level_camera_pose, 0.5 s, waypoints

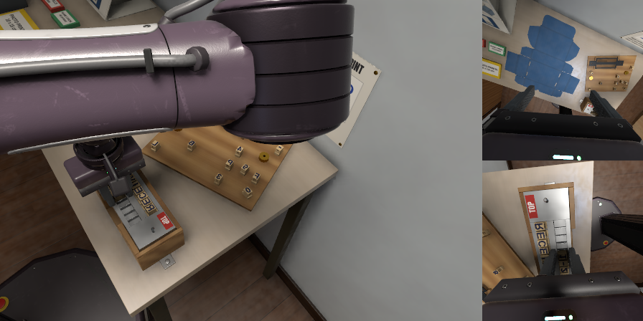R -183 547 324, 0 100 0, -79 0 -61, 25. L -225 239 747, 0 100 0, 82 0 -57, 110. Base. Camera 635, 7 79 61, 100 -8 0
R454637331500600500421500439025 L444560437500600500582500443110 B500500500

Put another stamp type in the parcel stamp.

R462631332500600500412500453025
